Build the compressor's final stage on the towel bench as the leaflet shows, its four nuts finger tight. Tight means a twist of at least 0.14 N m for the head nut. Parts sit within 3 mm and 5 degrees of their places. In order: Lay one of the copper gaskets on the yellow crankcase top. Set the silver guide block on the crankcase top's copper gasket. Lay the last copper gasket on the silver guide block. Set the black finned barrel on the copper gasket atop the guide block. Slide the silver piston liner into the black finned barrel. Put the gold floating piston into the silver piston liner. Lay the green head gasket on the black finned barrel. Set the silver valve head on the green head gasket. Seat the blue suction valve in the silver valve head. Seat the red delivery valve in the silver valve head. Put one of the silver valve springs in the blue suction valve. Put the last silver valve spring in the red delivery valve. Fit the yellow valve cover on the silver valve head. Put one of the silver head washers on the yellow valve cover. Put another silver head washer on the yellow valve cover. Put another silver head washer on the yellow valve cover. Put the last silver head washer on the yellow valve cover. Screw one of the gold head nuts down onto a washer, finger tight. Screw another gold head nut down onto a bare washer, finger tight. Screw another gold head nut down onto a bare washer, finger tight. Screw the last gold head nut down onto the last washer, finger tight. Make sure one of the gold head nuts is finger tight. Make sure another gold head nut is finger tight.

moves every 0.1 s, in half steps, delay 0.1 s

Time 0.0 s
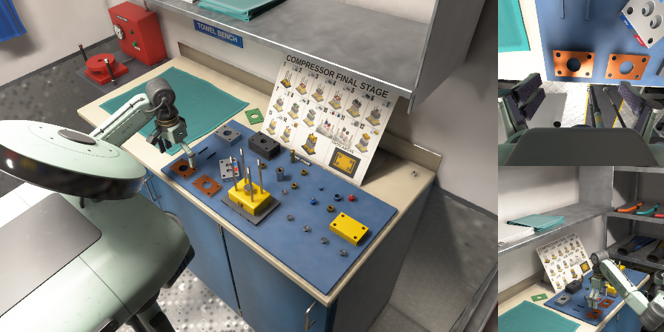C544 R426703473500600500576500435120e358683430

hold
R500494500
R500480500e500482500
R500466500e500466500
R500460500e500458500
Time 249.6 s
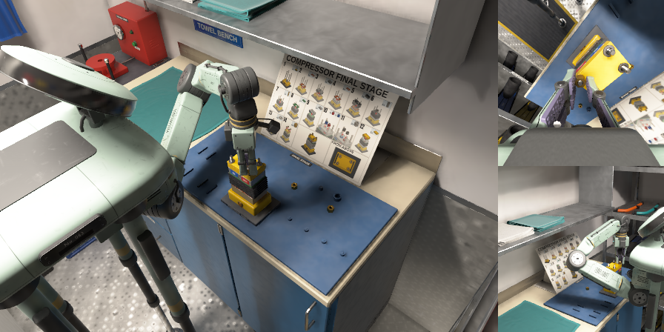C544 R484673429499600500503500600018e447653499

hold
hold
R500500500500500500500
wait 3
R500500500500500500514
R500500500500500500508
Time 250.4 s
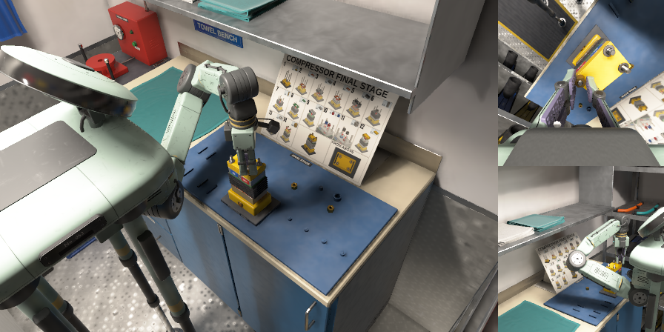C544 R484673429500600500503500600018e446653499

hold
hold
hold
hold
R501500497500468500500
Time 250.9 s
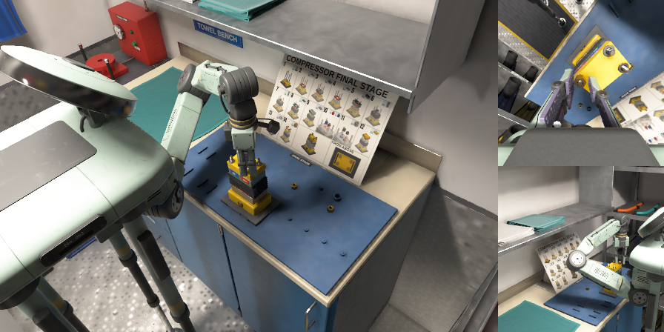C544 R484673429500600500503500600026e446653499

R503500497500436500500e451458492
R500498500500426500500
R501498502499430498500
R501500502499456498500e477484495
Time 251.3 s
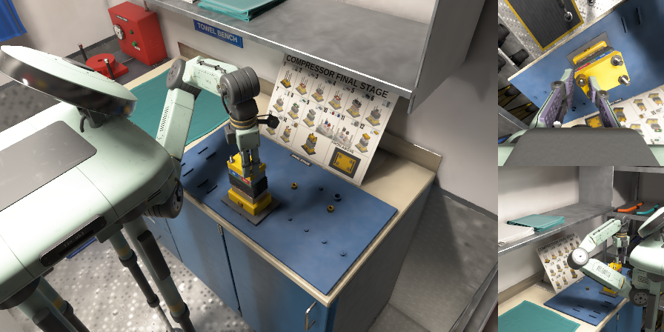C544 R485673428500600500459500591026e436644497

R500500500500486500500
hold
hold
R500500500500500500483
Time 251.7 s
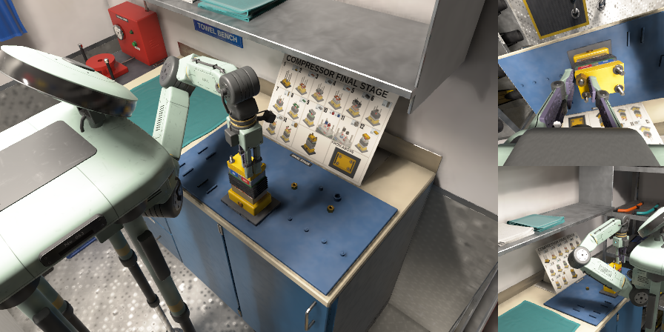C544 R485673428500600500448500585026e436644497

hold
hold
hold
hold
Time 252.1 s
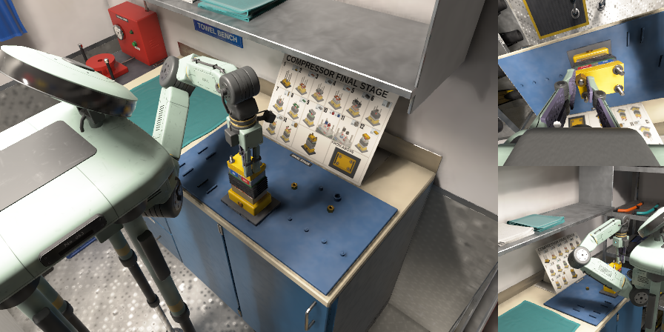C544 R485673429500600500448500585018e436644497

hold
R499500498500502500500
R499500498500508500500
R499500498500512500500
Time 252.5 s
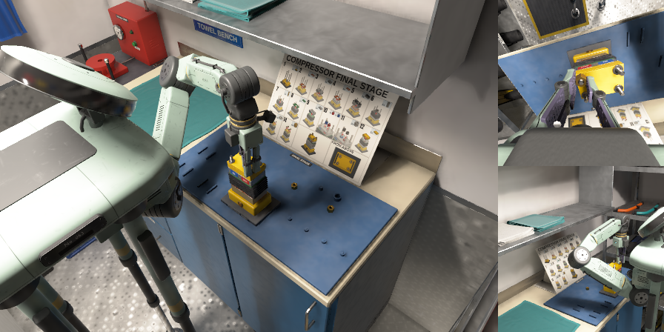C544 R485673429500600500448500585018e436644497

R499500498500516500500
R499500498500518500500
R500500500500516500500
R500500500498516501500
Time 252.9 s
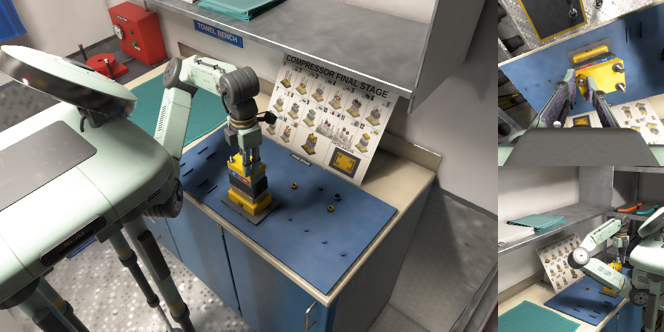C544 R485673428500600501457499590018e439646498

R500500500498516501500
R502500499500516500500
hold
hold
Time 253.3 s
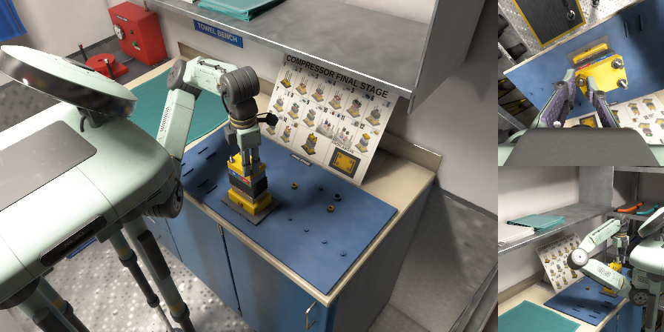C544 R485673428500600500466500594019e441648498

hold
R499500498499506498500
R499500498499512498500e503504501
R499500498500514500500
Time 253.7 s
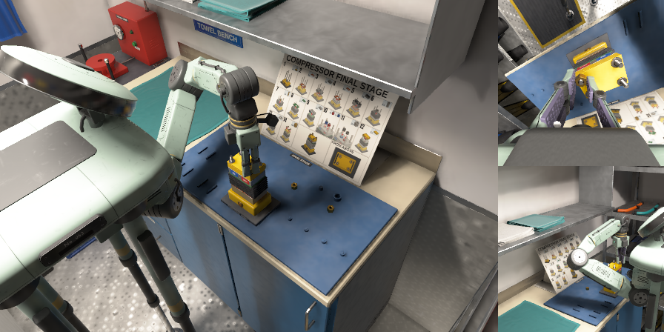C544 R485673428500600500469500595019e441649499

R500500500500512500500
R502500499500512500500
R504500499500510500500
hold
